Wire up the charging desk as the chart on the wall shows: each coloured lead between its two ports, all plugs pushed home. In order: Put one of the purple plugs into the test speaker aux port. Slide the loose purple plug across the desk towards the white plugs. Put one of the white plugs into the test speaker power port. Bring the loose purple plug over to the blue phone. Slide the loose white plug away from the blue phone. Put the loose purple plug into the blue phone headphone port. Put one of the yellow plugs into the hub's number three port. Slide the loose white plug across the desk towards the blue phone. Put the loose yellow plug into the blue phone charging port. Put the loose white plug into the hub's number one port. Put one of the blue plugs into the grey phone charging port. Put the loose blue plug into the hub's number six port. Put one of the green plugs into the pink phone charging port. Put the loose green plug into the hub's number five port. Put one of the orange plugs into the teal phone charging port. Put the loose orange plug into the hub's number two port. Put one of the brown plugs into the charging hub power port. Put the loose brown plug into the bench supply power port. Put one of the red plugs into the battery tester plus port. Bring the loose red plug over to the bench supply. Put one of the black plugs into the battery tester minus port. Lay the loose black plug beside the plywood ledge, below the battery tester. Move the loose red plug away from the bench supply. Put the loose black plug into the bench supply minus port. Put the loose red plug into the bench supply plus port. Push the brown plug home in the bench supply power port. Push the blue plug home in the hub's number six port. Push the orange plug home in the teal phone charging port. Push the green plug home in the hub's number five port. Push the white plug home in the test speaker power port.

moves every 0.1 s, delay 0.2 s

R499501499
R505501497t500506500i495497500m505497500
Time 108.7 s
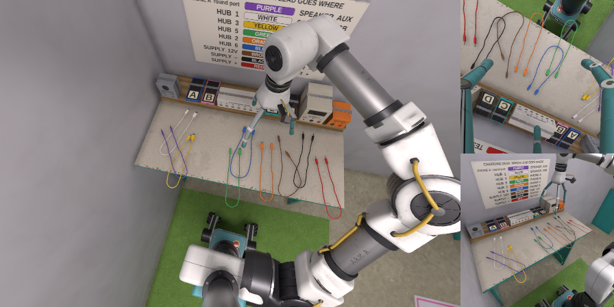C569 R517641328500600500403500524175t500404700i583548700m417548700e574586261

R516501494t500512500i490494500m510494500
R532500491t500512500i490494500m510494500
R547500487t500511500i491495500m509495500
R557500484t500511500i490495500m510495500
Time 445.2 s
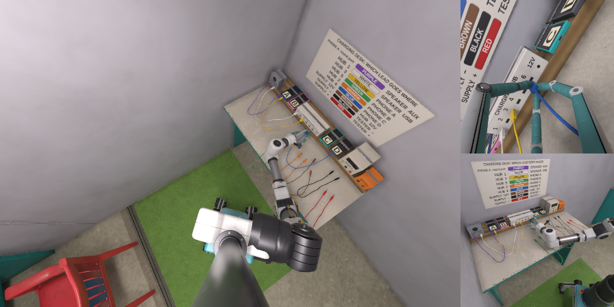C569 R616776393586526543478597487002t500485697i503501699m496501698e557744273

hold
hold
hold
hold
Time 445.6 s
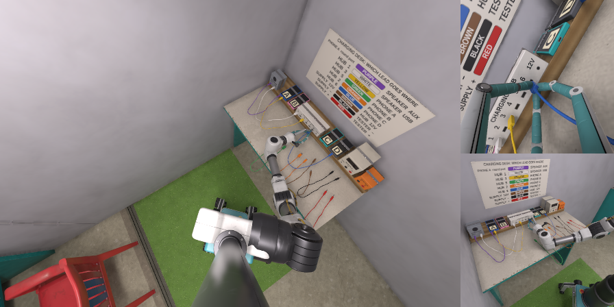C569 R618776394589522539480597489001t500485697i503501699m497501698e556742278

R499500500501501500500
R500500501502502501500
R501500502
R502500502502501501500
R502500501
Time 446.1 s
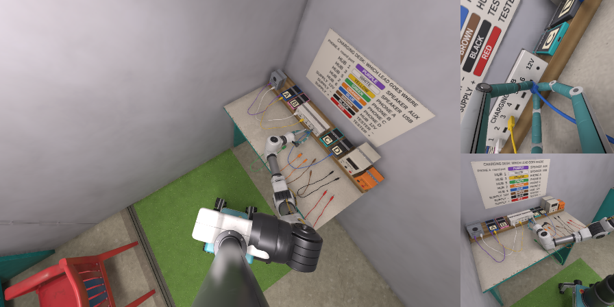C569 R618776394590523538479597491001t500485697i503501699m497501698e556742279

R502500501
R502500501
R503500502
R504500503
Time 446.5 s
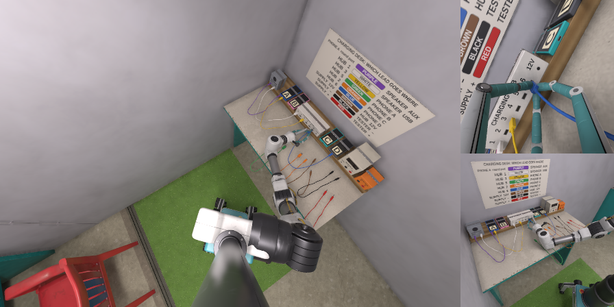C569 R619776395590523538479597492001t500485697i503501699m497501698e556741280

R505500503
R506500504
R507500504
R508500504
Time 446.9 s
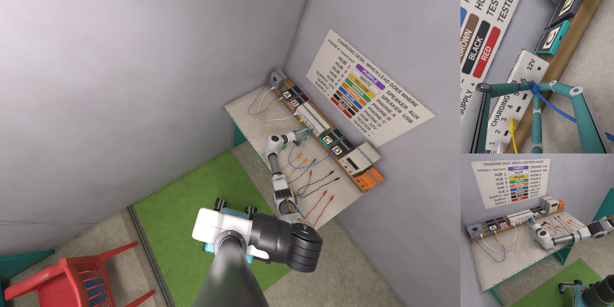C569 R620776395590522538479597492001t500486696i503501699m497502698e557741281

R508500504
R509500505
R510500505
R510500505
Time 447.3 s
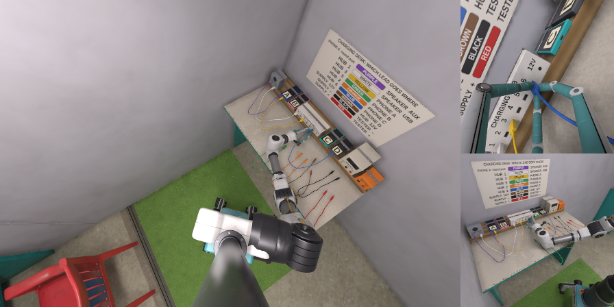C569 R622776396590522538479597492001t500488695i503502699m497502699e558740282

hold
hold
Rt500520493m535478478
hold
